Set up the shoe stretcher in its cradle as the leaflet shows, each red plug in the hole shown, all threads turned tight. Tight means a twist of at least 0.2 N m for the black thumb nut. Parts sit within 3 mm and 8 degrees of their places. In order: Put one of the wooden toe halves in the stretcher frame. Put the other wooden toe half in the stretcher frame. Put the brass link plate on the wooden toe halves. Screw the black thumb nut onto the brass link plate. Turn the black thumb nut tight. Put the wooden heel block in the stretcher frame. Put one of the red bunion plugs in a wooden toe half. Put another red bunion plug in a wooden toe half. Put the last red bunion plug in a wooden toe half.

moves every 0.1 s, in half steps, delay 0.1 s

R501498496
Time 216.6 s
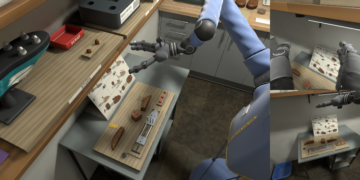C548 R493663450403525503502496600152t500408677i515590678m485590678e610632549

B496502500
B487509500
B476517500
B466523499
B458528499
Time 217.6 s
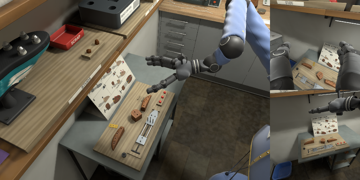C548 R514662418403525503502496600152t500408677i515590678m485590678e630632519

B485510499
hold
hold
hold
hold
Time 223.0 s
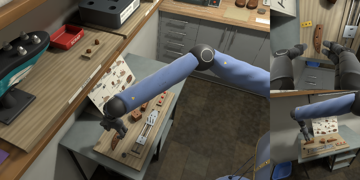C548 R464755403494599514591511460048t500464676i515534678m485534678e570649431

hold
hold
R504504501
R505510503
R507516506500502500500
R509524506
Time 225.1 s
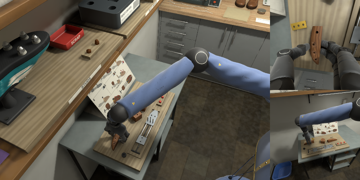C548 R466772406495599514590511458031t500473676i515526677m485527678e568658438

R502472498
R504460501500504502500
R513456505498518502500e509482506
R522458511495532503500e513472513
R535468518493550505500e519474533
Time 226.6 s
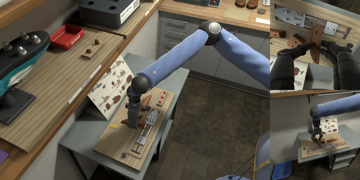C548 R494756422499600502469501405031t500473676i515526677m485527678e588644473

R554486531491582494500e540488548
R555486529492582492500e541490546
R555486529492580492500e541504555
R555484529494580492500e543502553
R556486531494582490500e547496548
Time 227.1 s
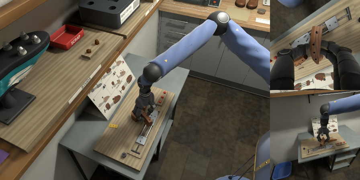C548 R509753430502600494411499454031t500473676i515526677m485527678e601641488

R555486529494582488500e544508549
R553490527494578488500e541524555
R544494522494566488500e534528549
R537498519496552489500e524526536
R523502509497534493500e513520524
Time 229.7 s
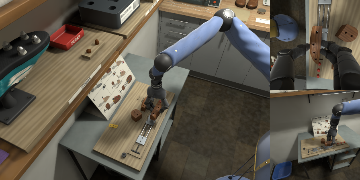C548 R526755441507599486411512543031t500473676i515526677m485527678e614648506

R500508498
R501508496
R503508497
R503508497
R500508498
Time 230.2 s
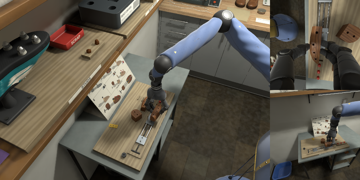C548 R526758441507599486411512543031t500473676i515526677m485526678e613650507

R500496498
R501490496
hold
hold
hold
hold
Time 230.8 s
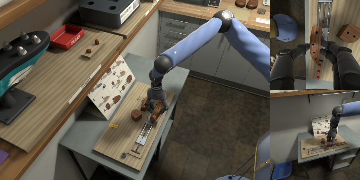C548 R526758441507599486411512543031t500473676i515526677m485526678e613650507

R500496498
R498494498503500497500
R499496496503500495500
R499500496
R500506498
R502508498
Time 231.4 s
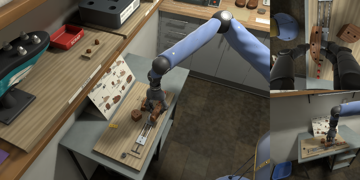C548 R526759441509599487411514543031t500473676i515526677m485526678e611649505

R503508497
R501506496
R500506498
R500506498
R500508498
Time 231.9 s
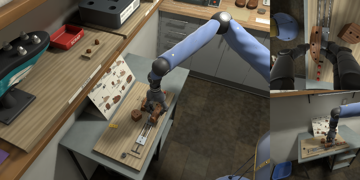C548 R526762441509599487411514543031t500473676i515526677m485526678e611651505

R501508496
R503508497
R502506498
R502506498
R501508496
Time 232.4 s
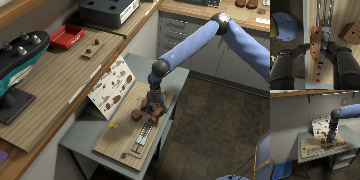C548 R526764441509599487411514543031t500473676i515526677m485526678e610653506

R501508496
R500508498
R500506498
R502506498
R503508497i500489497m500486495e497502497
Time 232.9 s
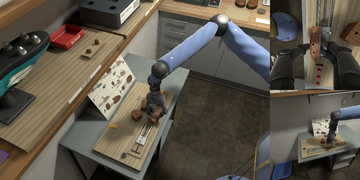C548 R526767441509599487411514543031t500473676i515526677m485526678e610655506

R501508496e495504497
R500506498t500511496i500492498m500490497
Rt500503499i500498499m500497499
Rt500499500i500501500m500501500
Rt500498500i500502500m500502500
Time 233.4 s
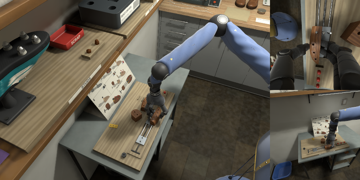C548 R526770441509599487411514543033t500471676i515527677m485527678e609656506

Rt500497500i500503500m500503500
Rt500497500i500504500m500504500
Rt500497500i500503500
R501498496i500502500
Rt500498500i500501500
Ri500501500m500501500
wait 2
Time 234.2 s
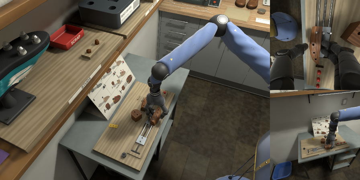C548 R526770441509599487411514543043t500466676i515532678m485532678e609656506

R500492498
R500482498i500501500
R500470498
R501460496500498500500
R501452496500496500500
R500450500500492500500e506472491
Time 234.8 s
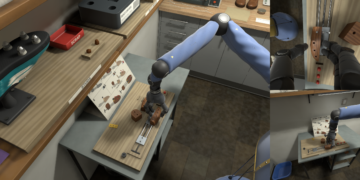C548 R526764441509599487411514543044t500466676i515532678m485532678e611653506

R499458506499480504500e510472494
R496468509498466508500t500498500i500502500m500502500e509478496
R493482515497448512500e511482498
R489492520497432514500e510484500
R487498522496424516500e510488502
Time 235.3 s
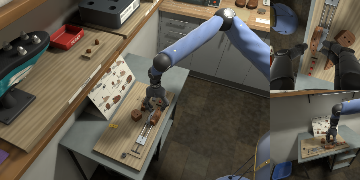C548 R525755443507599487402509517047t500465676i515534678m485534678e614645505

R486500524498422516500e510488502
R488502524498422516500e510488500
R489502522500420516500e512486501
R489500522502420519500e512486501
R488500524502420517500e512486501
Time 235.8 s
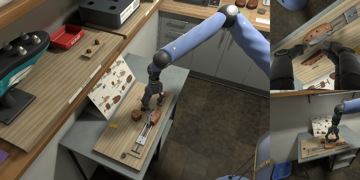C548 R521756450502599487416494445048t500464676i515534678m485534678e617641505

R488502524502422517500e508488500
R486500524502422517500e509486498
R488500524504420517500e509486498
R489502522506420518500e507488497
R489500522506422518500e507486495
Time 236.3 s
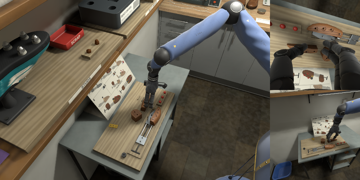C548 R517757458496599487479486403048t500464676i515534678m485534678e621636504

R488500524509422516500
R488502524509420516500
R487502522511422517500
R489502522511424517500e508510512
R489500522511426517500e509514516
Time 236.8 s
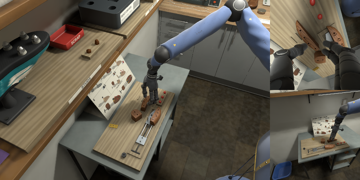C548 R513758465490599488554495416048t500464676i515534678m485534678e623631502

R491502523509432514500e507526524
R492500517509442512500e506544534
R495500511508458510500e504550536
R497500505505474505500e500542527
R498502502503488503500
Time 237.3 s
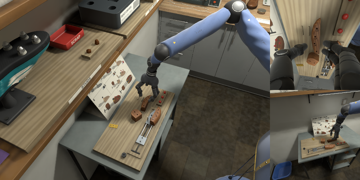C548 R510759470485598487591509460048t500464676i515534678m485534678e625638509

R500506498
R501504496
R501504496500500500500
hold
hold
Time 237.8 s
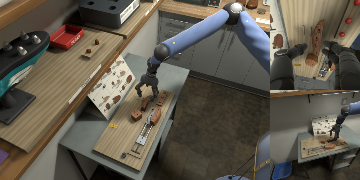C548 R510761471484598488593511465048t500464676i515534678m485534678e625641511

hold
R503502497
R503508497
R502514498e492526508
R501520496500498500500e494538515
R503530497e492548519
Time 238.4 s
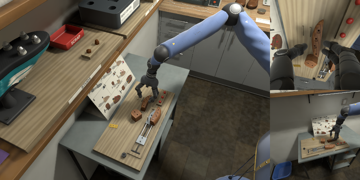C548 R510763471484598488593511465048t500464676i515534678m485534678e624643512

R500532498e494542517
R500528498
R501522496t500504500i500497500m500496500
R501516496t500512500i500489500m500488500
R500508498i500489500m500488500
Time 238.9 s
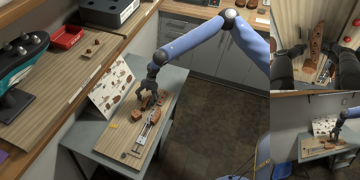C548 R510772470484598487593510466047t500465676i515534678m485534678e623652515

Rt500512500i500489500m500488500
R502498498t500501500i500497501m500499500
Rt500506498i500497499m500495498
Rt500513495i500492497m500490496
Rt500519492i500489495m500487495
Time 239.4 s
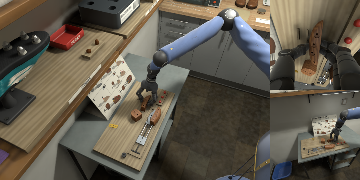C548 R510773471484598487593511466029t500473677i515525678m485525678e623652515

R501492496t500518493
R501482494t500518493i500487496m500486495
R503464486
R508450475500502500500
R514442450500506500500
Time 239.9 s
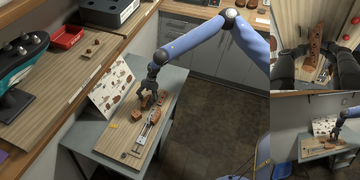C548 R511768469484598487593511466028t500475676i515525678m485525678e623651515

R519440426500508500500e500466484
R522442411500508500500e495464478
R524450411500508498500
R520464433500506498500
R512478458
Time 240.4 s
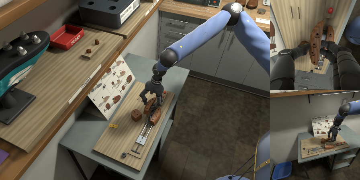C548 R516754449483598489591511459028t500475676i515525678m485525678e624641510

R504494481
R501504494498500500500
R500506498
R500504498
R501500496
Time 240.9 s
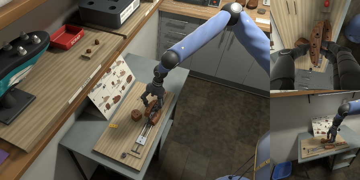C548 R517754446483598489590511458028t500475676i515525678m485525678e623641509

hold
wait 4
R503500497
R503504497500502500500
R503506497
R503504497502502500500
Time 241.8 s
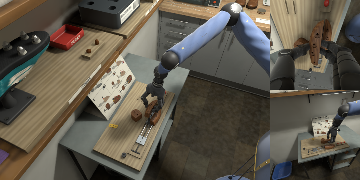C548 R517755445483598489590511458028t500475676i515525678m485525678e622642509

R503504497
R503506497
R502508498
R500508498
R500506498
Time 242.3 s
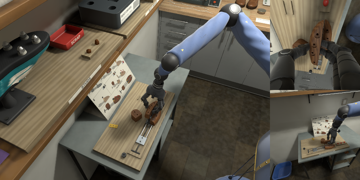C548 R518758445483598490590511457028t500475676i515525678m485525678e622643509

R500506498
R501506496
R501508496
R500508498
R502506498e498504500
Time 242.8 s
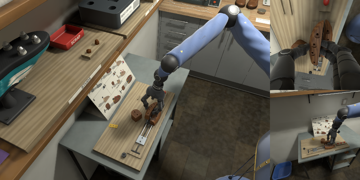C548 R518760445483598490590511457028t500475676i515525678m485524678e621644510

R502502498
hold
hold
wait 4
R505498497t500509497i500493498m500493498
R507498495t500501500i500499500m500499500
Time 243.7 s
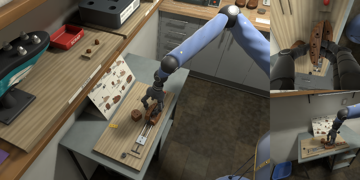C548 R518762446483598489590511457028t500475676i515525678m485524678e621644510

Rt500499500i500501500m500502500
Rt500498500i500503500m500503500
R501492496t500497500i500504500m500504500
R500486498t500494500i500505500m500506500
R500482498
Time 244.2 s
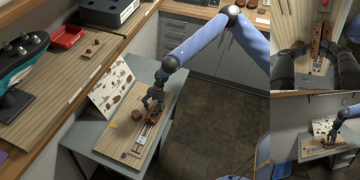C548 R518761445483598489590511457033t500472677i515528678m485527678e621644510

R500484498t500496500m500504500
R501490496
Ri500501500
hold
R500496498
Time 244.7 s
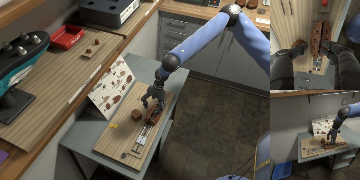C548 R518759445483598489590511457044t500466677i515532678m485533678e622643510

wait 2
R500498498498500498500
R498500498497500495500
R496504499495500493500
R496508499494498490500
R498510500494498490500
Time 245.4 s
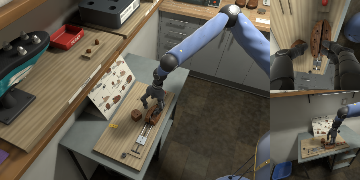C548 R518759445486598487590507457044t500466677i515532678m485533678e621644509

R500512500494500492500
R500508500
R500504498
hold
hold
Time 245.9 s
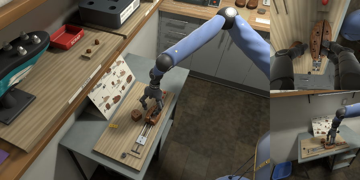C548 R517762446492598483590500457044t500466677i515532678m485533678e618647509

hold
R500498498
R498498500
hold
R498496500
R496496499
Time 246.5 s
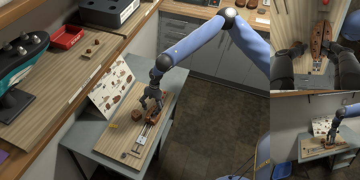C548 R517763446492598483590500457044t500466677i515532678m485533678e618647509

R496498499
R498498500
R498498500
R498494500
R500490498
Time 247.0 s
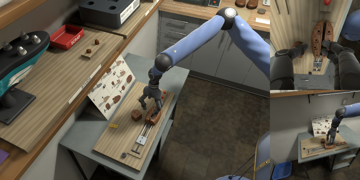C548 R516763447492598483590500457044t500466677i515533678m485533678e618647509

R500486498
R500486498
R500486498
R501488496
hold
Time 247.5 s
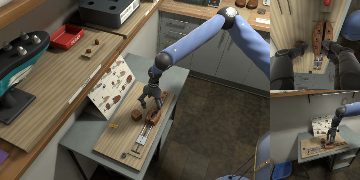C548 R516760447492598483590500457044t500466677i515533678m485533678e618646509

hold
R500498498
Rt500495502i500505502m500505502
Rt500479505i500521504m500521504
Rt500462505i500535504m500535504
Rt500451499i500548499m500548499
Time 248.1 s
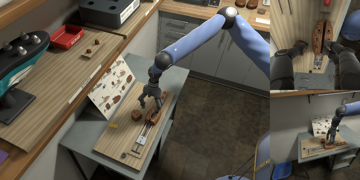C548 R516760447492598483590500457069t500454681i515545682m485545682e618646508

Rt500465496i500535497m500535497
Rt500480495i500524495m500524495
Rt500490496m500510497
hold
Rt500497499
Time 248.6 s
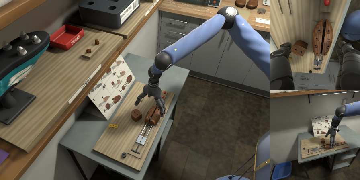C548 R516760447492598483590500457152t500409677i515590678m485590679e618646508

R501492496e497494495
R501486496
R501476496500498500500t500501500
R498472498500496500500t500502500i500499500m500499500
R493470496502492500500t500511500i500490500m500490500
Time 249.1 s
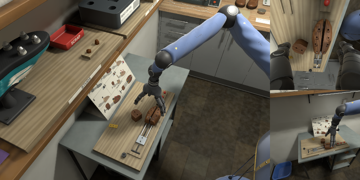C548 R516756446492598483591500458152t500408677i515590678m485590678e619644508

R485476493504486501500t500512500i500488500m500489500
R478484489504480501500t500511500i500489500m500490500
R474496488505476503500t500508499i500490499m500490499
R472502487505474503500t500507500i500489500m500490500
R472504487505474503500t500506500i500489500m500490500
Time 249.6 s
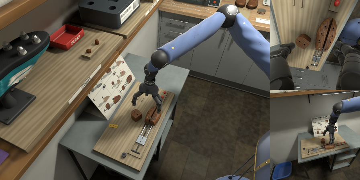C548 R510753445493599485597503475128t500424677i515573678m485574678e615640502

R471504485505472503500t500506500i500488500m500489500
R470504487505472503500t500507500i500489500m500489500
R470504487505472503500t500507500i500489500m500489500
R472504487505472503500t500508500i500488500m500489500e471494465
R470502487505474503500t500508500i500488500m500489500e472494463
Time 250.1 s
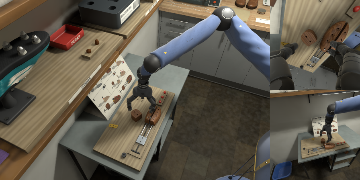C548 R502755442495599487600506502101t500434677i515557678m485558678e607638493

R470502487505474503500t500509500i500488495m500489498e469498464
R470504487505472503500t500509500i500488489m500488492e469500464
R472504487505472503500t500509500i500487483m500488486
R472504487503472503500t500509500i500489487m500488485
R470502487503472503500t500511492i500490492m500490489
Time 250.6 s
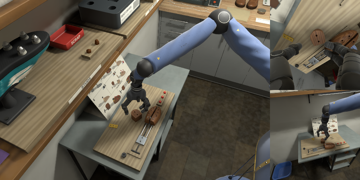C548 R493756439496599490596507528067t500447677i515535664m485538668e599636483

R470504487506472501500t500512488i500491498m500490495
R470504487506472501500t500512483i500494499m500491498e467512464
R471504485505474503500t500512489i500496500m500494500e469524474
R472504487503474503500t500509494m500497500e469522472
R472502487504472501500t500507498e470514462
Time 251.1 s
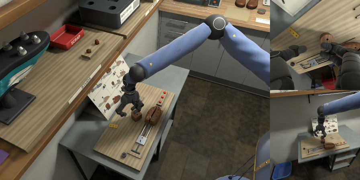C548 R485758436497600492585507553036t500466660i515525660m485525660e592637473

R470502487504472501500t500505500e467518464
R471504485506472501500t500497502e466530470
R470504487506472501500t500503500
R470504487504472501500e470524462
R470502487504472501500e469530466
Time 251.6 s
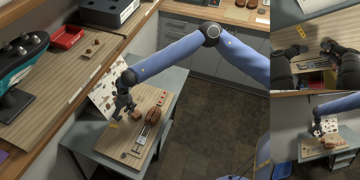C548 R476760433498600495567505574031t500471659i515525660m485525660e584641464

R472504487504472501500e469528464
R472504487504472501500e470526460
R470504487504472501500e468532460
R470504487504472501500e467530456
R473504486504472499500e469532454
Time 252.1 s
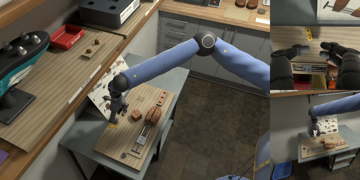C548 R468761430499600497544503590029t500474659i515525660m485525660e577647454

R473504486504474499500e469538454
R474510490504476501500e469534454
R477518491504478501500e473532457
R483522492504484501500e476538470
R490526491502490500500e479546483
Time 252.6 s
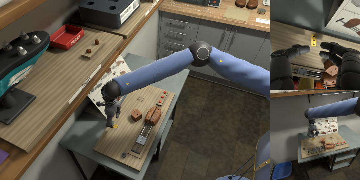C548 R460765428500600500522500597028t500474659i515525660m485525660e571654443

R497526497500494500500e483542492
R500522498e489530495
R500512498e493520496
R503510497
R503508497
